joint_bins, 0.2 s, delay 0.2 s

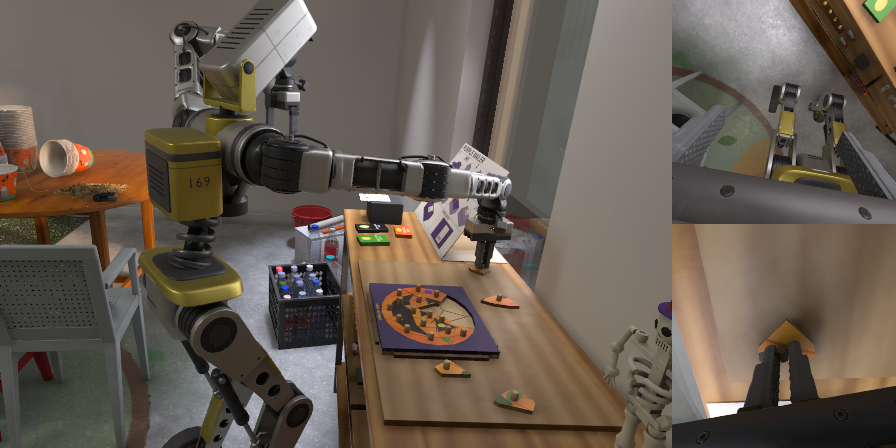R joints 84 28 -100 36 -83 79 124, 604 -321 37, 0 0 -100, -90 43 0, 11. L joints -16 135 48 125 -41 82 -122, 287 184 310, 0 0 -100, 0 -100 0, 110. Torso joints 379. Base. Camera -435 -988 549, 59 73 -34, 79 -61 6

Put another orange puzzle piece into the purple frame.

137 154 127 173 125 131 142 0 128 128 128 128 128 128 128 255 128 128 128 128
